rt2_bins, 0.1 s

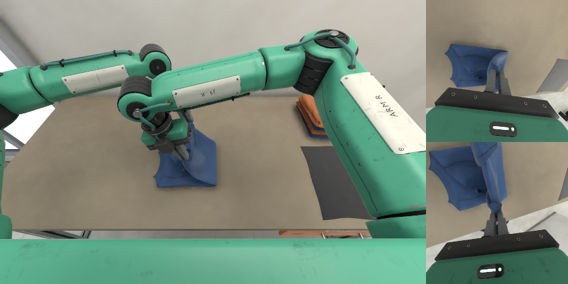R 406 88 989, -1 -29 -96, 0 -96 29, 5. L 562 89 985, 0 -29 -96, 0 -96 29, 8. Base. Head 0 52. Camera 131 2 1406, 61 0 -79, 0 -100 0

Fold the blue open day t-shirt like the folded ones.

0 128 137 122 128 128 128 239 128 137 122 128 128 128 239 128 128 128 128 128
